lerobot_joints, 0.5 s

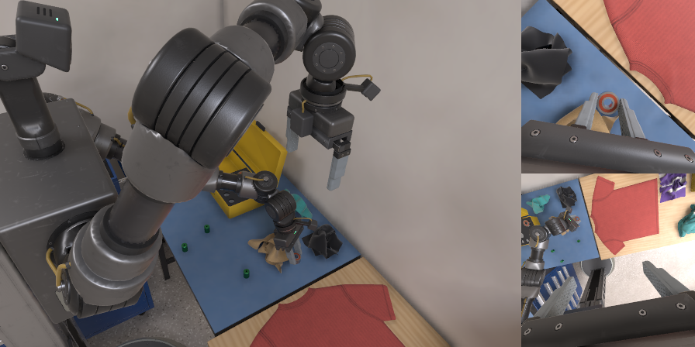R joints 161 22 -137 95 -80 61 140, 447 -281 656, 0 0 -100, 0 -100 0, 110. L joints 49 -14 -35 37 -48 -56 23, 606 -96 74, 17 -28 -94, -87 -50 0, 34. Torso joints 846. Base. Camera 88 -672 1072, 41 64 -65, 85 -52 3
{"right_j1.pos": 160.9, "right_j2.pos": 21.7, "right_j3.pos": -137.5, "right_j4.pos": 95.0, "right_j5.pos": -80.3, "right_j6.pos": 61.0, "right_j7.pos": 139.8, "right_grip.pos": 100, "left_j1.pos": 48.8, "left_j2.pos": -14.2, "left_j3.pos": -34.7, "left_j4.pos": 36.8, "left_j5.pos": -48.5, "left_j6.pos": -56.0, "left_j7.pos": 23.4, "left_grip.pos": 31, "t1.pos": 846.0, "forward.pos": 0.0, "left.pos": 0.0, "turn_left.pos": 0.0}

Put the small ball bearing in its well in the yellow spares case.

{"right_j1.pos": 160.9, "right_j2.pos": 21.6, "right_j3.pos": -137.4, "right_j4.pos": 95.0, "right_j5.pos": -80.3, "right_j6.pos": 61.0, "right_j7.pos": 139.9, "right_grip.pos": 100, "left_j1.pos": 43.8, "left_j2.pos": -9.2, "left_j3.pos": -21.4, "left_j4.pos": 56.8, "left_j5.pos": -69.9, "left_j6.pos": -71.5, "left_j7.pos": 43.2, "left_grip.pos": 28, "t1.pos": 846.0, "forward.pos": 0.1, "left.pos": 0.0, "turn_left.pos": 0.0}
